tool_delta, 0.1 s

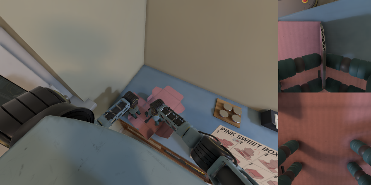R 103 761 248, 0 100 0, -70 0 71, 70, tips 19 -43 129, 19 43 129, -19 42 129, -19 -43 129. L -46 745 287, 0 100 0, -70 0 71, 0, tips 19 6 109, 19 -11 109, -19 -7 110, -19 7 110. Base. Head 30 58. Camera 776, 0 85 53, 100 0 0

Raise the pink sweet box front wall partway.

R500498509500500500499t499501501i500500501m500501500r500500500 L493496498500500500499t500491492i500514489m500511488r500489488
